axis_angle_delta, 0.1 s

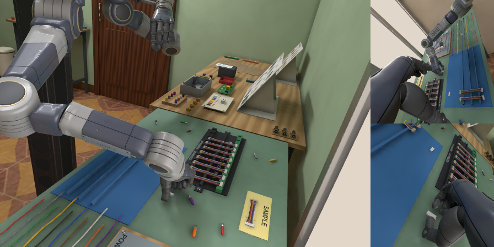R 439 -333 -1, 0 1 -100, 22 98 2, 8, tips 18 30 106, 18 63 108, 7 43 74, -10 40 65, -21 39 58. L 289 25 318, 5 -25 -97, -18 95 -26, 96, tips 15 12 123, 21 -106 124, 4 -106 125, -13 -107 122, -28 -104 102. Base. Camera 494 -889 490, -7 90 -44, 98 13 12

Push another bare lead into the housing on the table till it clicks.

right position: -0.1 -0.1 1.1; gripper: 0.9; thumb: 0.0 -0.1 0.0; index: 0.0 0.0 0.0; middle: 0.0 0.0 0.1; ring: 0.0 0.0 0.1; little: 0.0 0.0 0.2
left position: 0.0 0.0 0.0; rotation: -1.00 0.09 0.02 0.1
base: 0.0 0.0 0.0
